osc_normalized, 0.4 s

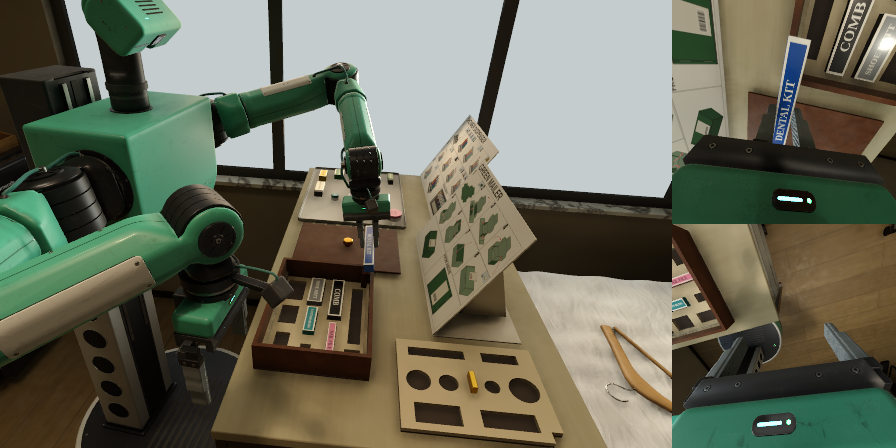R 404 -390 1034, 1 0 -100, 0 -100 0, 110. L 552 120 932, 15 2 -99, -98 -9 -15, 22. Base. Camera 608 -749 1469, -14 86 -49, 98 19 4

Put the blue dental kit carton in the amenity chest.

[0.000, -0.002, -0.001, 0.000, 0.000, 0.000, -1.00, -0.037, -0.593, 0.019, 0.008, -0.042, 0.005, 0.70, 0.000, 0.000, 0.000]
